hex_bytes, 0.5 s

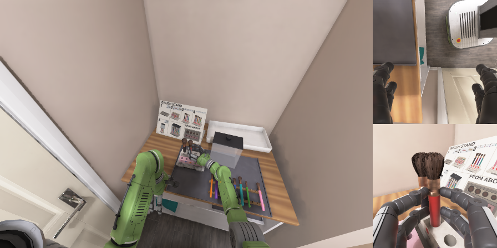R 31 662 556, -69 0 72, 72 0 69, 14, tips 19 -15 146, 18 14 146, -18 15 146, -18 -15 146. L -110 616 254, 5 100 3, -26 4 -96, 126, tips 18 74 147, 18 -74 147, -18 -74 147, -18 74 147. Base. Camera 1603, 0 62 78, 100 0 0

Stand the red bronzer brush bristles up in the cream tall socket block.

800800800800800800D1E80076E82B8008B582E8008A182D80073F83A800800800800800800000800800800800800800800800800800800800800800800
